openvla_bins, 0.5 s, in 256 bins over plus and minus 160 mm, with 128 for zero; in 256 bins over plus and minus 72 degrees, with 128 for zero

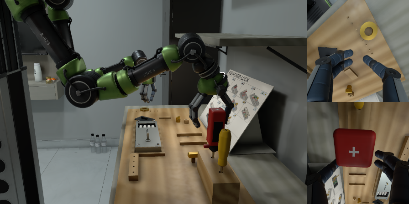R 178 58 805, 0 96 27, -98 6 -18, 74, tips 0 -46 145, 12 45 147, -12 45 146. L -24 -15 1423, 0 96 28, 61 -22 76, 21, tips 0 20 145, 12 -19 146, -12 -19 146. Base. Camera 465, 0 -96 -27

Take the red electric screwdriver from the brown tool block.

133 148 106 128 128 128 88 128 137 127 128 121 127 128 120 127 128 128 128 128 128 128 43 128 128 128 128 128 128 128 128 128 128 128 128
